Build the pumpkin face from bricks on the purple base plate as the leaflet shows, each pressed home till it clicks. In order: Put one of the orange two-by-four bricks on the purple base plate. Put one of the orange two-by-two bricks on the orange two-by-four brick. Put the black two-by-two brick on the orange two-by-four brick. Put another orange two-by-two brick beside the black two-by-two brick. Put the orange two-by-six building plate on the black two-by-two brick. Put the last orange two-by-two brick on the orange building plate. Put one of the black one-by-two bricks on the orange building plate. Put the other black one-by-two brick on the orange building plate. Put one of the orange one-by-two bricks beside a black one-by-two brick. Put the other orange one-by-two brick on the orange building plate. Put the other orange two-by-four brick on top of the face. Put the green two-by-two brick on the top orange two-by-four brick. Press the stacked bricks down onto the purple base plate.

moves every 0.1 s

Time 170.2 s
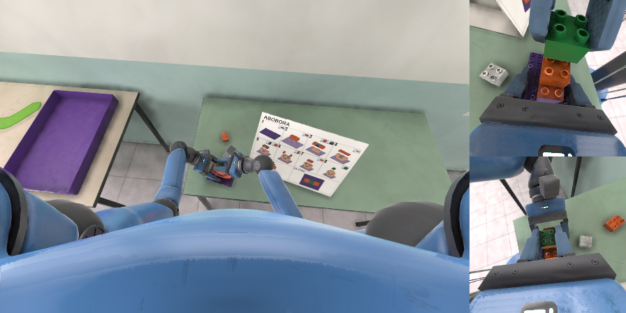C565 R479693329425561525532500595031e554650242 L482717328576560475469500405070e442648271

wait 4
R500500501
hold
hold
R500503501
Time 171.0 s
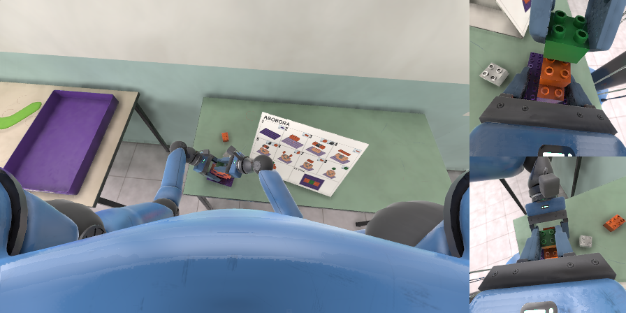C565 R479693329425561525532500595031e554650241 L482717328576560475469500405070e442648271

R501505501500499500500
R501505500
R500504500
R500503500
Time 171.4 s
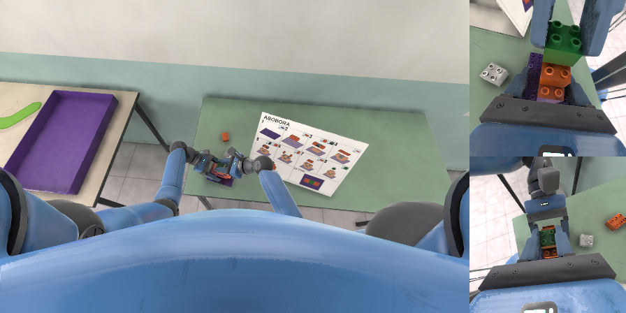C565 R479695329425561524531500595031e554650242 L482717328576560475469500405070e442648271

R500503501
R500505501
R499507501499500499500
R498513501 L500505499
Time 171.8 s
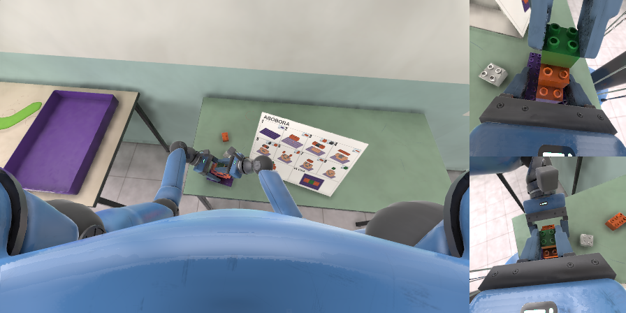C565 R479696330425562524531500595031e553650243 L482717329576560475469500405070e441648272

R496519502499500498500
R496520502
R497519501
R498509501
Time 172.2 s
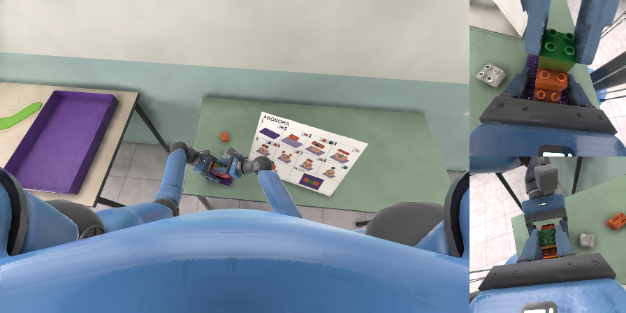C565 R478697330425561525531500595031e553650244 L482717328576560475469499405070e441648272

R501503500499500499500
R501501500
hold
hold
L499506502
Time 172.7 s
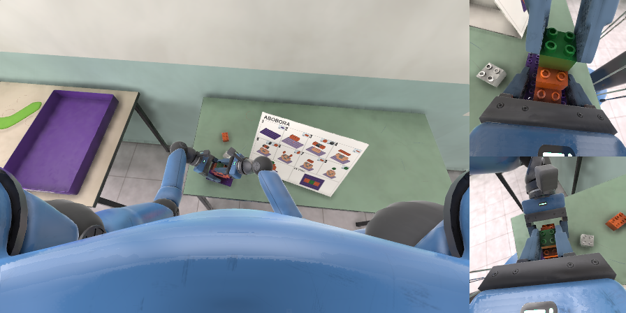C565 R479697329425561525531500595031e554650242 L482717328576559474469499405070e442648271

R501500499 L500507502
R501498499
R501498500
R501497501
